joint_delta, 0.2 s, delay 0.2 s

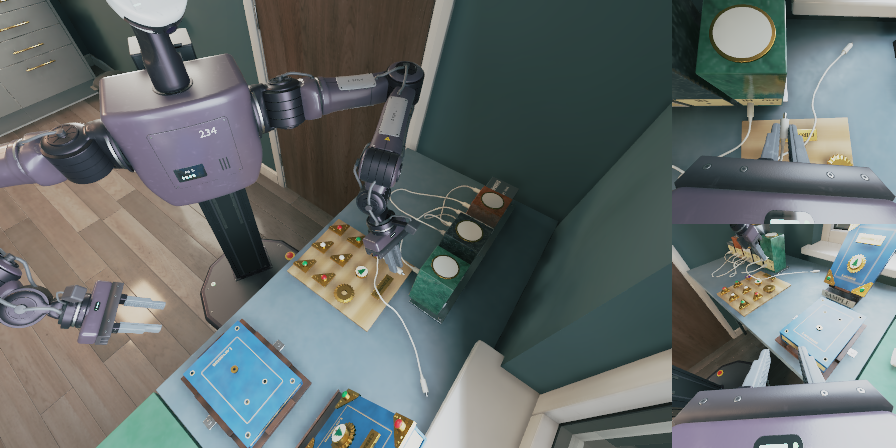R joints 83 99 -92 131 -38 30 -122, 383 -192 167, 22 79 -58, 96 -27 0, 40. L joints 105 82 -109 126 -72 -26 -28, 455 358 105, 44 16 -88, 36 -93 0, 11. Torso joints 676. Base. Camera 769 46 835, -54 25 -80, 41 91 0

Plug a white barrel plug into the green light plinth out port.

L437501469455580447494489
